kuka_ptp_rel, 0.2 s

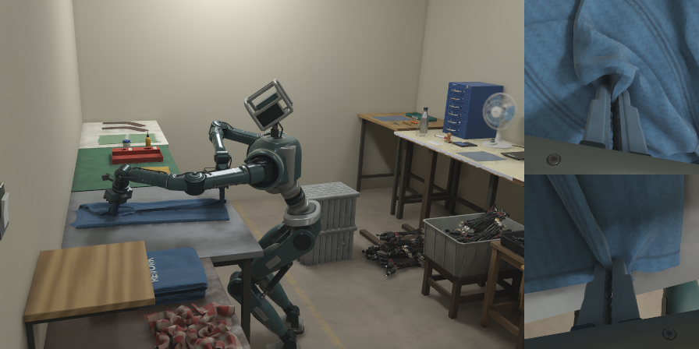R joints 107 -8 -98 105 -77 75 -90, 257 118 826, 0 1 -100, 36 -93 -1, 4. L joints 84 38 -72 41 88 -74 -31, 678 376 834, 36 -20 -91, -52 -85 -2, 5. Torso joints 243. Base. Camera -256 2297 1639, 14 -95 -29, -99 -15 2

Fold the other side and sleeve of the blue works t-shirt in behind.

R: PTP_REL {A1 0.31, A2 0.51, A3 0.54, A4 0.07, A5 0.47, A6 0.51, A7 -0.38}
R: GRIP(2.1)
L: PTP_REL {A1 0.57, A2 2.32, A3 0.52, A4 4.11, A5 0.17, A6 0.22, A7 2.90}
L: GRIP(2.2)
